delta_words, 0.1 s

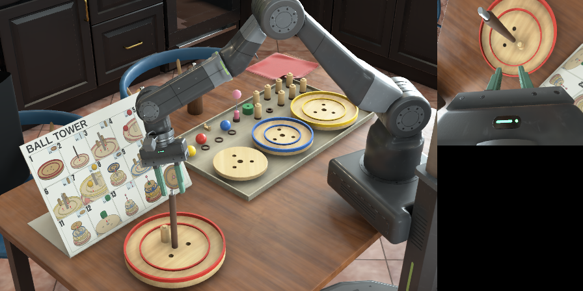R -120 1015 1355, 20 93 -31, -97 22 6, 36. Base. Camera 1152, 0 55 84, 100 1 0

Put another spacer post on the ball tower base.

R right 19 up 1 away 52 tipaway 6 cw 17 tipright 5 B500500500
